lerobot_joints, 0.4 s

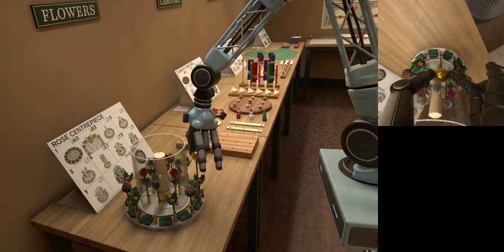R joints 42 17 34 125 -1 33 -137, 588 -71 172, 16 13 -98, -61 79 0, 28, tips 0 -26 176, 30 108 169, 0 25 178, -30 109 169. Torso joints 452. Camera 377 817 692, 23 -88 -41, -97 -22 -7
{"j1.pos": 42.3, "j2.pos": 16.6, "j3.pos": 34.0, "j4.pos": 125.2, "j5.pos": -0.9, "j6.pos": 33.2, "j7.pos": -136.8, "grip.pos": 19, "thumb_x.pos": 0.0, "thumb_y.pos": -26.3, "thumb_z.pos": 175.7, "index_x.pos": 30.3, "index_y.pos": 108.2, "index_z.pos": 169.4, "middle_x.pos": 0.0, "middle_y.pos": 25.5, "middle_z.pos": 178.1, "ring_x.pos": -30.3, "ring_y.pos": 108.8, "ring_z.pos": 169.0, "t1.pos": 451.7}

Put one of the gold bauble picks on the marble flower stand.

{"j1.pos": 41.6, "j2.pos": 18.7, "j3.pos": 33.3, "j4.pos": 126.2, "j5.pos": -2.0, "j6.pos": 29.8, "j7.pos": -136.3, "grip.pos": 9, "thumb_x.pos": 0.0, "thumb_y.pos": -22.3, "thumb_z.pos": 174.4, "index_x.pos": 30.3, "index_y.pos": 108.1, "index_z.pos": 169.4, "middle_x.pos": 0.0, "middle_y.pos": 19.5, "middle_z.pos": 176.6, "ring_x.pos": -30.3, "ring_y.pos": 109.1, "ring_z.pos": 168.9, "t1.pos": 451.8}
